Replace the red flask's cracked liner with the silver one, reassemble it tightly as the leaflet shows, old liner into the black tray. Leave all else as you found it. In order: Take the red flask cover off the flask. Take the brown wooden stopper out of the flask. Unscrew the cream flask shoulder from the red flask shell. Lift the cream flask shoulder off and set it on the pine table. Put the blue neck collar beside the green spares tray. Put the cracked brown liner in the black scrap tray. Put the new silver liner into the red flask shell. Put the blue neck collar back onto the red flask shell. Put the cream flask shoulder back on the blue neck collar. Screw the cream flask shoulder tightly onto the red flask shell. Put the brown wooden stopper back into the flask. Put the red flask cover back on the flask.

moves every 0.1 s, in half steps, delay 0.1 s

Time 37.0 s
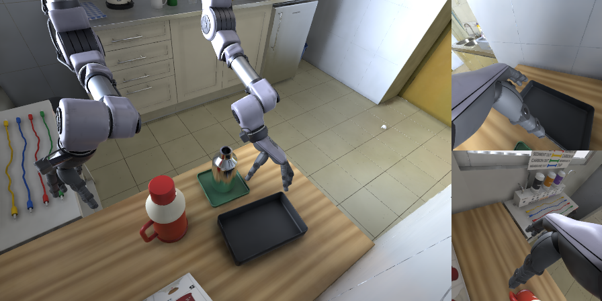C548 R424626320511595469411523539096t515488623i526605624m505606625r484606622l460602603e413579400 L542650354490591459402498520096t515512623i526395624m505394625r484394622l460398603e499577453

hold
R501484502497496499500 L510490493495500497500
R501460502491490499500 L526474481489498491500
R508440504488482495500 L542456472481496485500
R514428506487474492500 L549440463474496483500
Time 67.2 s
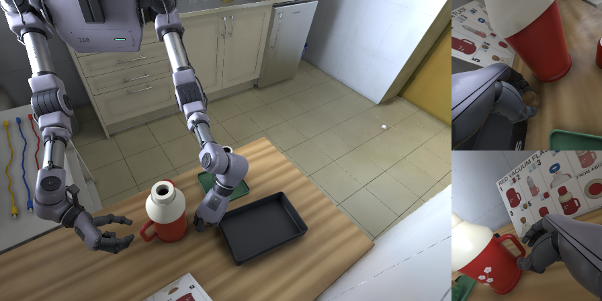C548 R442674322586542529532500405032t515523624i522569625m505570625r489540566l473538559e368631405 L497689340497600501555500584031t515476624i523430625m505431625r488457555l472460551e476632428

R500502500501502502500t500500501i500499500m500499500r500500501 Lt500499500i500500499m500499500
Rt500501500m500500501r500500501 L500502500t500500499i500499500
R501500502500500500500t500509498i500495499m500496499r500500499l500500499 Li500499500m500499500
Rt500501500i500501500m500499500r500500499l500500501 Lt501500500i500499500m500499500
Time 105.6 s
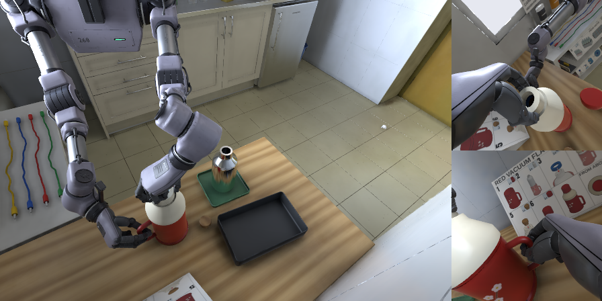C548 R456674321589542516517500401000t515545623i521552625m505547624r488543556l472540551e377629408 L469639334500600500593500537052t515488624i523420625m505421625r489460566l473462559e465610412

L500500500500430500500t503474495r500500497l500500497
L500502500500414500500t504473495i499515498m500513497r500500497
L498502501500406500500t504474495l500500498
L498502501500408500500r500500497l500500498
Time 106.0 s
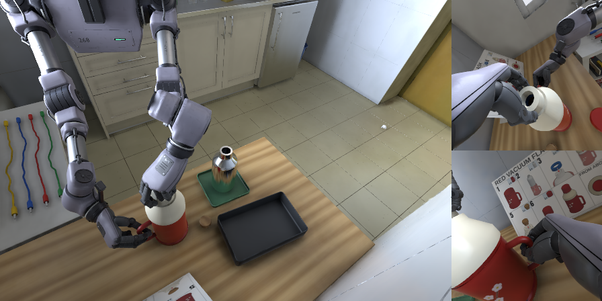C548 R455674321589542516517500401000t515545623i521552625m505547624r488543556l472540551e377629408 L469639334500600500559500580050t514485624i523420625m505421625r489460562l473462556e461624418

L500502500500406500500m500513497r500500497l500500498
L500502500500404500500
L500502500501408497500r500499497l500499498
L499502498501406497500
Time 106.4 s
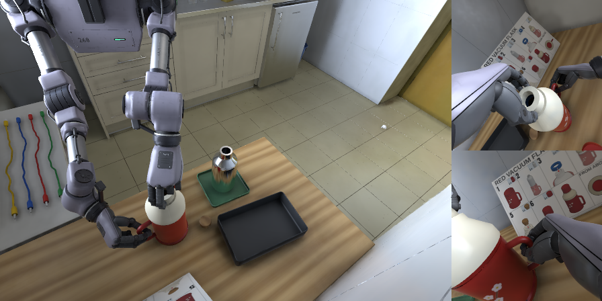C548 R455674321589542516517500401000t515545623i521552625m505547624r488543556l472540551e377629408 L469639334499600500492500600050t514486624i523421625m505421625r489460558l473462554e448632422

L497502499501408497500
L498502501501408497500t505473494r500499499l500499498
L500502500501418497500
L500502500501434497500
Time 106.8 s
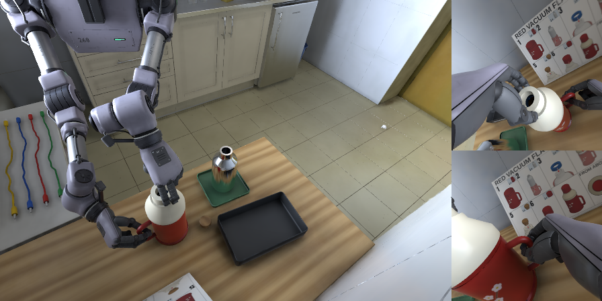C548 R455674321589542516517500401000t515545623i521552625m505547624r488543556l472540551e377629408 L469639334499600500427499568050t515486624i523421625m505422625r488458556l472461551e434629420

L497498499501462497500
L497492499
L500492500500498500500
L500494500
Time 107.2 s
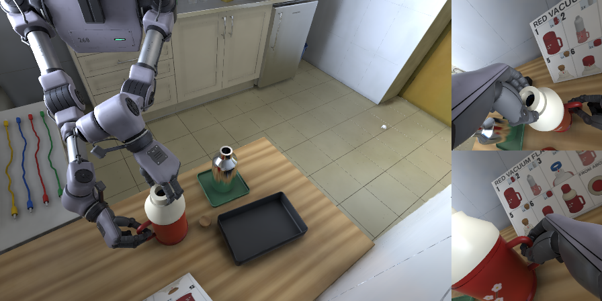C548 R455674321589542516517500401000t515545623i521552625m505547624r488543556l472540551e377629408 L469638334500600500416500554050t516486624i523421625m505422625r488458556l472461551e433626419

hold
hold
hold
L500470500t502473494r500499500l500499500
L500440500
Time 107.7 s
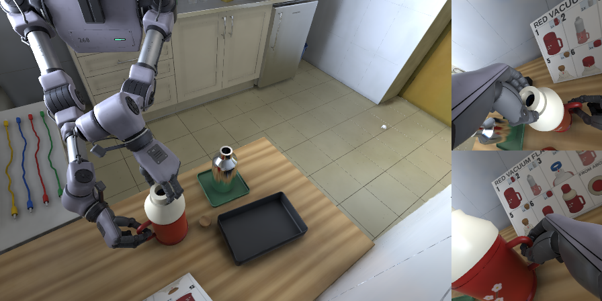C548 R455675321589542516517500401000t515545623i521552625m505547624r488543556l472540551e377629408 L469637334500600500416500554050t516486624i523421625m505422625r488458556l472461551e433625418

L502420499
L509420503
L536440514
L567464525
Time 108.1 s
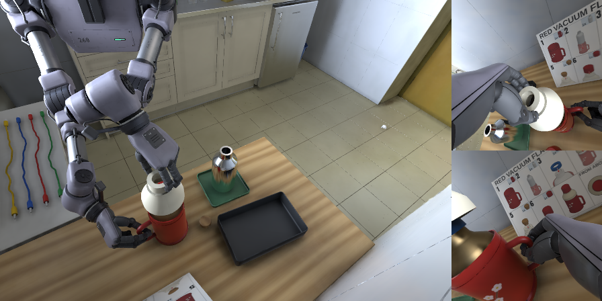C548 R455674321589542516517500401000t515545623i521552625m505547624r488543556l472540551e377629408 L470622334500600500416500554049t515486624i523421625m505422625r488457556l472460551e435618414

L587492535
L599508540
L603516541
L601514541
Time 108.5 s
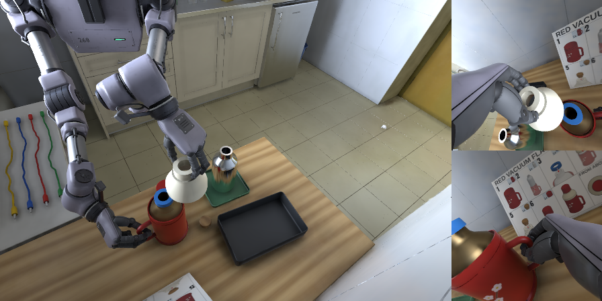C548 R455675321589542516517500401000t515545622i521552625m505547624r488543556l472540551e377629408 L487619342500600500416500554049t515486624i523421625m505422625r488457556l472460551e447621415

L604516543
L603514541
L601516539
L599520542
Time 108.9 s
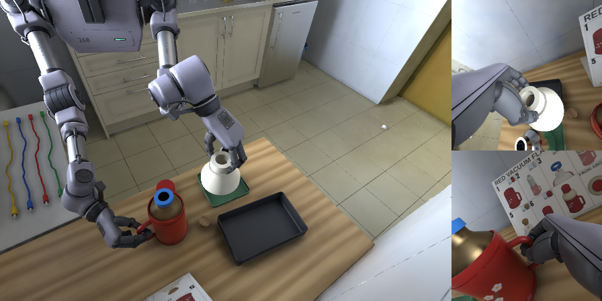C548 R455675321589542516517500401000t515545622i521552625m505547624r488543556l472540551e377629408 L510622351500600500416500555049t515486624i523421625m505422625r488457556l472460551e464627420

L596532545
L591542549
L583554549500500500500
L575564552t501473494
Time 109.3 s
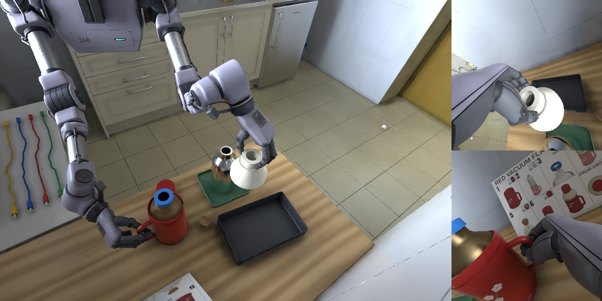C548 R455674321589542516517500401000t515545622i521552625m505547624r488543556l472540551e377629408 L530629361500600500416500555049t515486624i523421625m505422625r488457556l472460551e481631430

L562574552
L554582552500500500500
L547586550
L545586549
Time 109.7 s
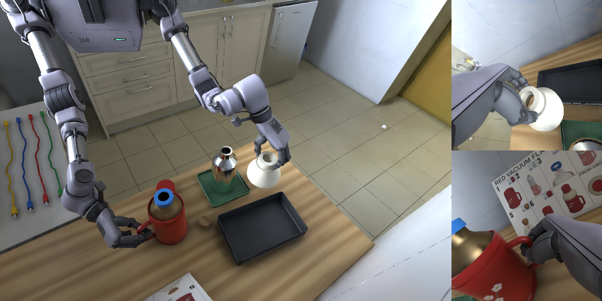C548 R455674321589542516517500401000t515545622i521552625m505547624r488543556l472540551e377629408 L545645372499600501416499555049t514485624i523421625m505421625r488457556l472460551e493639448

L545586549t504474495
L540580546
L530570535
L519558521
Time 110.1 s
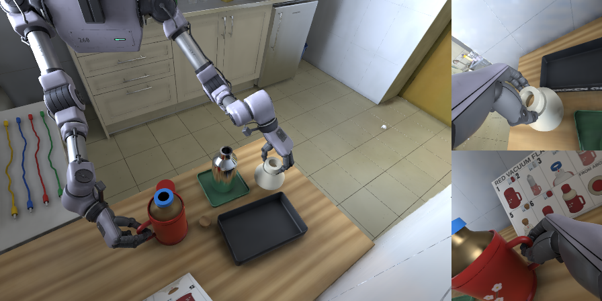C548 R455674321589542516517500401000t515545622i521552625m505547624r488543556l472540551e377629408 L554663383499600501416499555050t514486624i523421625m505422625r488457556l472460551e500644465

L509544508
L503538501
L499524498
L498512501t502480497i499511499m500509498
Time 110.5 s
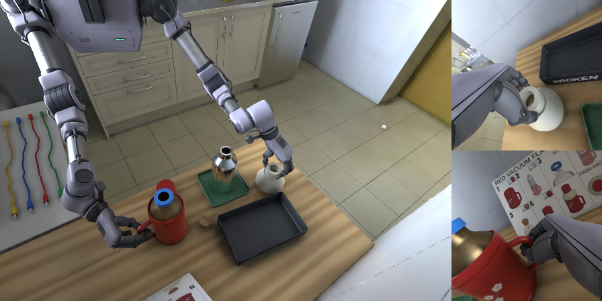C548 R455674321589542516517500401000t515545622i521552625m505547624r488543556l472540551e377629408 L557674385499600500416499555050t515486624i523421625m505422625r488457556l472460551e500646469

Lt501493500i500504500m500503500
Lt500501500i500499500m500499500
hold
Li500499500m500499500
Lt500500499i500499500m500499500
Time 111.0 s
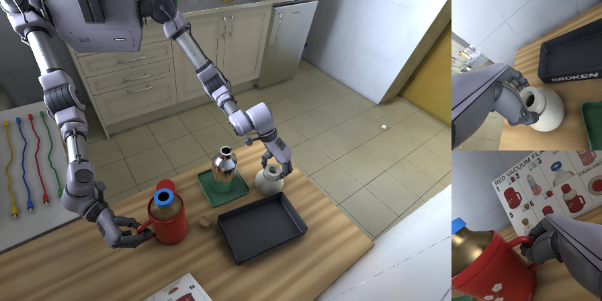C548 R455675321589542516517500401000t515545622i521552625m505547624r488543556l472540551e377629408 L556676385500600500416499555054t514488624i524419625m505420625r488457556l472460551e499646470

Lt500502500i500497500m500497500
Lt500507500i501493500m500493500r500501503l500501502
Lt501509500i501491500m500491500r500501505l500501504
Lt501508500i501492500m500492500r500501505l500501504
Lt500504500i500497500r500501505l500501505
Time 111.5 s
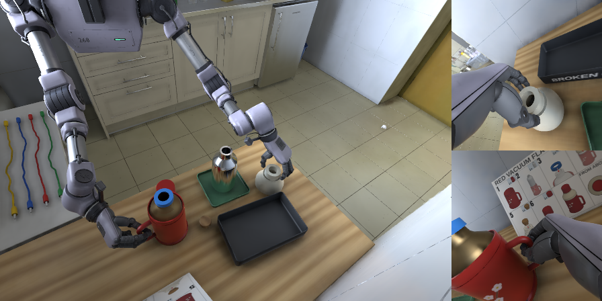C548 R455674321589542516517500401000t515545622i521552625m505547624r488543556l472540551e377629408 L556676385500600500416499555069t515495624i524411625m505412625r488458560l472461554e499646470

Lt500501500r500501505l500501504
Lr500501504l500501504
Ll500501502
hold
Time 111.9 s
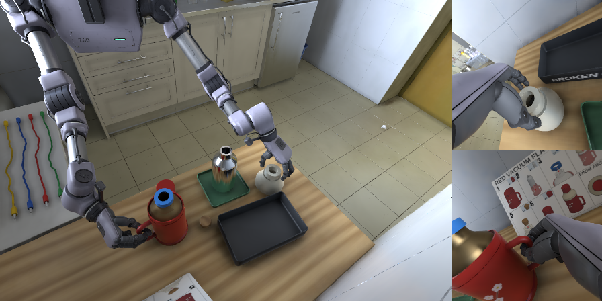C548 R455674321589542516517500401000t515545622i521552625m505547624r488543556l472540551e377629408 L556676385500600500416499555073t515497624i524409625m505409625r489459565l473462559e499646470

hold
L499472498
L496444495500502500500
L482432476500506500500
L461434456501510502500t500497500i500501500m500502500
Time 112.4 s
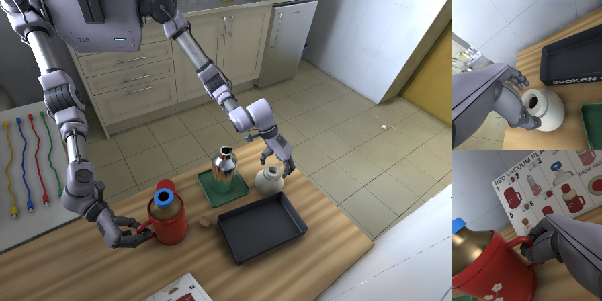C548 R455674321589542516517500401000t515545622i521552625m505547624r488543556l472540551e377629408 L556670385500600500417500555073t515497624i524409625m505409625r489459566l473462559e500645469

L443440438501514502500m500501500
Rt503519491i499488495m500492495 L436446432500518500500t500491500i500504500m500504499r500500499l500500499
Rm500491495 L433454433500518500500t500498500i500501500m500501500r500500501l500500501
L427456435500518500500t500496500i500502500m500502500l500500501
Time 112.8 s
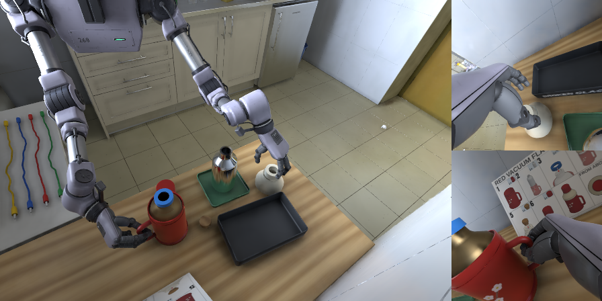C548 R456675321589542516517500401000t515545623i521552625m505547624r488543556l472540551e377629408 L545657373499600500423499563068t515494624i524411625m505411625r489459565l473462559e495643455

Rm500491494 L419460437498518501500t500503500l500500501
Rt503520490i499487494m500490494 L415468443498518501500
Rt503521490 L406474450501518502500
Ri499486494m500490494 L406480456501516502500t500501500
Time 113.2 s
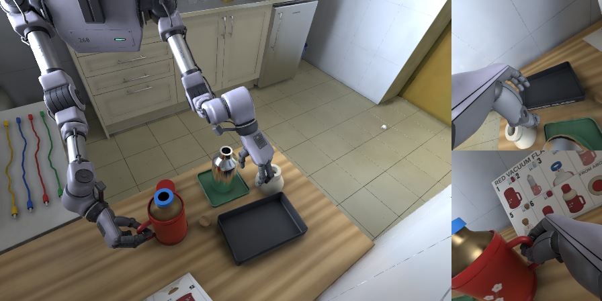C548 R456675321589542516517500401000t515545623i521552625m505547624r488543556l472540551e377629408 L528648359499600500432500573065t515493624i524412625m505412625r489459566l473462560e482641440

Rt503522489 L400482456500518500500
L401486460500518500500
L401486460498518501500
L403486459498516501500
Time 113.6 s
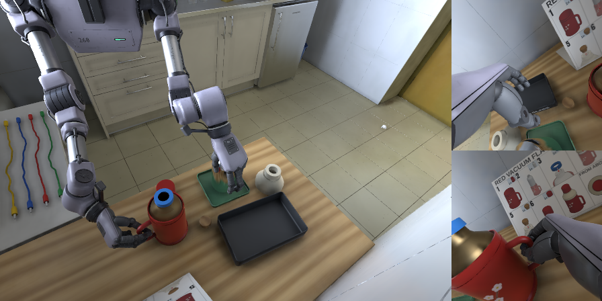C548 R455675321589542516517500401000t515545622i521552625m505547624r488543556l472540551e377629408 L507644350499600500442499582066t515494624i524412625m505412625r489459566l473462560e467640431

L399486459501518502500
L401486460501518502500
L407486464500516500500
L411486465500514500500
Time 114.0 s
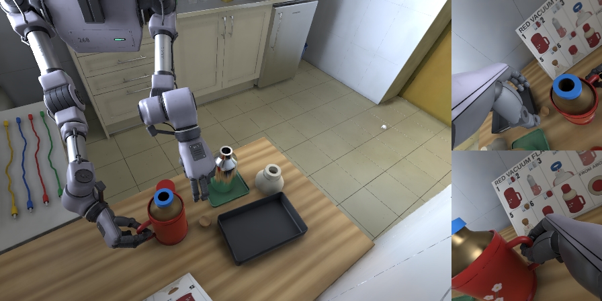C548 R456674321589542516517500401000t515545622i521552625m505547624r488543556l472540551e377629408 L486641341498600500454499589066t515494624i524412625m505412625r489459566l473462560e451636425

L430490472498512501500
L452492482498508501500
L474496491
L490500495501502502500
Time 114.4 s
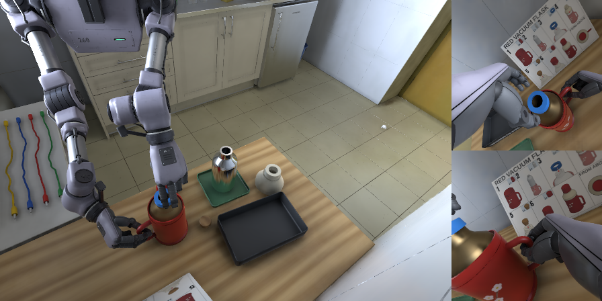C548 R456674321589542516517500401000t515545622i521552625m505547624r488543556l472540551e377629408 L470638335499600499462500592066t515494624i524412625m505412625r489459566l473462560e440632422

hold
L500500500
hold
hold
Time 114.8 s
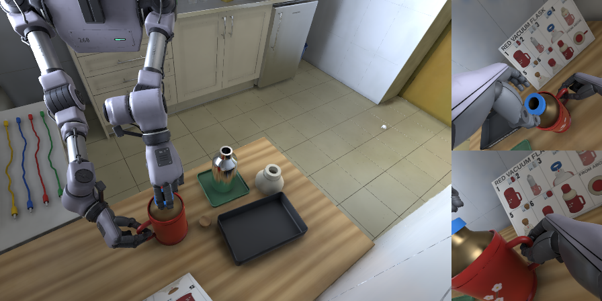C548 R455675321589542516517500401000t515545622i521552625m505547624r488543556l472540551e377629408 L469638334498600500462500593066t515494624i524412625m505412625r489459566l473462560e440632422

L500514500
L498526501499500498500t500497500i500502500m500502500
L498526501t500494500i500505500m500505500
L498520501m500505500
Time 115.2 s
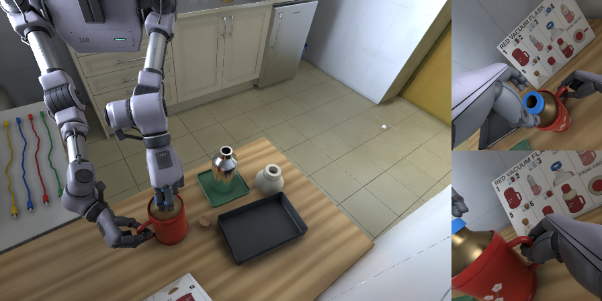C548 R455675321589542516517500401000t515545622i521552625m505547624r488543556l472540551e377629408 L469642334499600499462500593064t515493624i524413625m505413625r489459566l473462560e440633423

L500514500t500495500i500505500m500505500
L500508500t500499500i500501500m500501500
Lt500495500i500503500m500502500r500500499l500500499
Lt500499500i500501500
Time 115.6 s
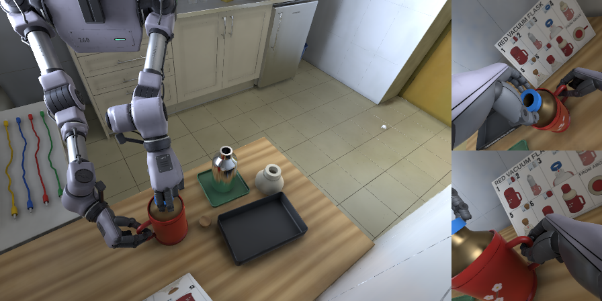C548 R455675321589542516517500401000t515545622i521552625m505547624r488543556l472540551e377629408 L469644334499600499462500593054t515487624i524418625m505418625r489459566l473462560e439634424

Lt500499500
Lt500495500i500504500m500504500r500500499l500500499
Lt500498500i500503500m500503500r500501500l500500501
Lt500496500i500505500m500505500l500500501
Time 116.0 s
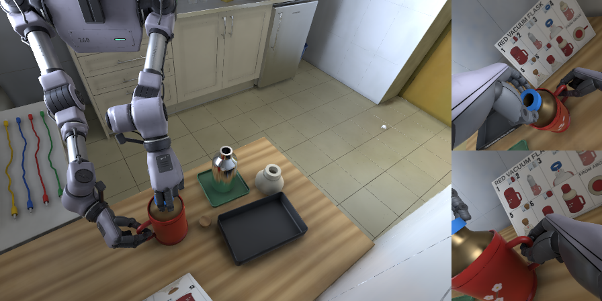C548 R455675321589542516517500401000t515545622i521552625m505547624r488543556l472540551e377629408 L469644334499600499462500593048t515484624i523421625m505421625r489459565l473462559e439635424

Lt500501500i500505500m500501500
Lt500499500i500501500
Lt500494499i500501499m500502499l500500499
Lt501488499i500503500m500504499r500500497l500500497
L500498500t501487498i500505499m500505499
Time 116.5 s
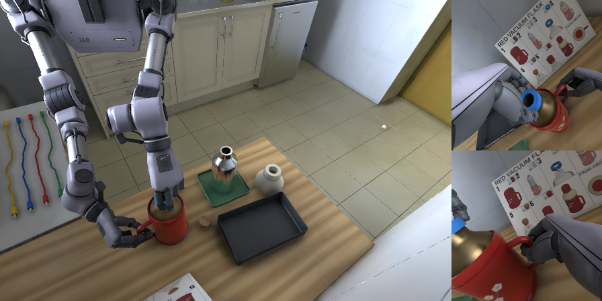C548 R455675321589542516517500401000t515545622i521552625m505547624r488543556l472540551e377629408 L469644334499600499462500593046t515483624i523423625m505423625r489460565l473462559e439634424

L500486500t501489499r500500497
L499470498t501489499i499507499m500507499r500500497l500500498
L499462498l500500498
L500464500r500500497l500500498
